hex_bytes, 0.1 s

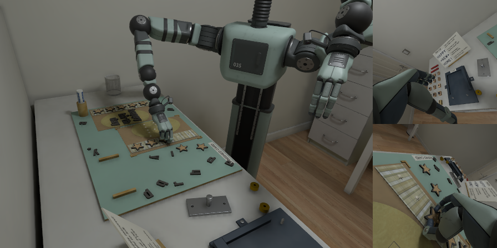R -56 572 840, 0 100 0, 52 0 -85, 12, tips 14 22 91, 14 55 92, 5 38 53, -8 36 47. L 315 237 523, 0 100 0, 52 0 85, 81, tips 13 10 103, 18 -89 104, 3 -89 105, -11 -90 102. Base. Camera 584, 2 50 86, 100 -5 0

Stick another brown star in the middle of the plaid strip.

800800800800800800D5E800800800800800800800800800800800800800800800800800800000800800800800800800800800800800800800800800800
